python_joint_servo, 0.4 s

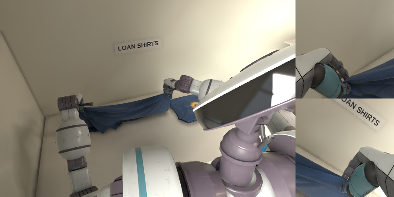R joints 78 35 -71 99 27 -61 57, 826 -41 234, 28 6 -96, 94 19 28, 2, tips 21 50 151, 26 74 154, 6 71 153. L joints 35 26 15 102 22 -75 1, 746 518 232, 27 5 -96, -94 -18 -28, 2, tips 24 -49 152, 33 -72 154, 7 -70 154. Torso joints 538. Base. Camera -130 212 959, 78 -10 -62, -13 -99 -1
right.servo_j([1.359, 0.610, -1.246, 1.721, 0.475, -1.071, 0.988])
right.gripper.move(0.002)
right.move_thumb(0.021, 0.050, 0.151)
right.move_index(0.026, 0.074, 0.154)
right.move_middle(0.006, 0.071, 0.153)
left.servo_j([0.603, 0.458, 0.261, 1.789, 0.383, -1.314, 0.023])
left.gripper.move(0.002)
left.move_thumb(0.024, -0.049, 0.152)
left.move_index(0.033, -0.072, 0.154)
left.move_middle(0.007, -0.070, 0.154)
torso.move(0.538)
base.move(0.000, 0.000, 0.000)

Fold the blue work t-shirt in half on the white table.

right.servo_j([1.369, 0.596, -1.235, 1.705, 0.465, -1.064, 0.984])
right.gripper.move(0.000)
right.move_thumb(0.027, 0.082, 0.136)
right.move_index(0.029, 0.050, 0.144)
right.move_middle(0.006, 0.062, 0.149)
left.servo_j([0.629, 0.465, 0.257, 1.772, 0.385, -1.298, 0.017])
left.gripper.move(0.000)
left.move_thumb(0.026, -0.083, 0.136)
left.move_index(0.029, -0.048, 0.144)
left.move_middle(0.007, -0.059, 0.148)
